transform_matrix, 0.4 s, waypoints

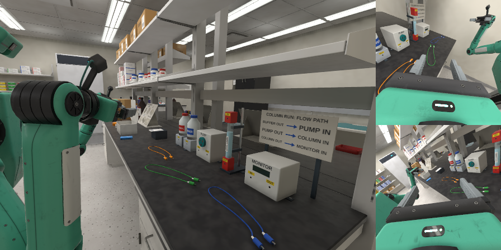R 407 -279 1260, 52 85 -7, 80 -51 -31, 110. L 490 311 1202, 36 -90 -24, -93 -37 3, 65. Base. Camera 358 -808 1293, 47 86 -18, 88 -48 2
right matrix: 0.303 0.798 0.521 0.407 -0.105 -0.515 0.851 -0.279 0.947 -0.312 -0.072 1.260; gripper: 0.110
left matrix: 0.116 -0.927 0.356 0.490 -0.207 -0.373 -0.904 0.311 0.971 0.031 -0.236 1.202; gripper: 0.065
base: 0.000 0.000 0.000

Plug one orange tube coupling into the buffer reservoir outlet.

right matrix: 0.302 0.799 0.520 0.407 -0.106 -0.514 0.851 -0.279 0.947 -0.312 -0.071 1.260
left matrix: 0.125 -0.961 0.247 0.595 -0.363 -0.277 -0.890 0.261 0.923 0.022 -0.383 1.103; gripper: 0.049
